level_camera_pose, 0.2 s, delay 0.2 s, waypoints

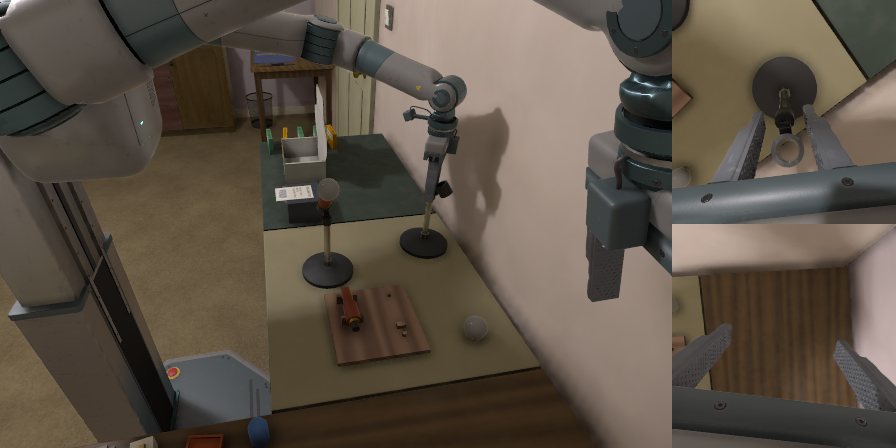R 248 263 199, 28 96 -4, -5 -3 -100, 128. L 250 540 902, -1 100 0, 38 0 93, 48. Base. Camera 1494, 0 58 81, 100 0 0
R562566300528596496495497400128 L563635475499600500538500593048 B500500500

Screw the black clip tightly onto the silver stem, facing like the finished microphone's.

R562566300529596495494497400128 L563635475499600500491500600118 B500501500
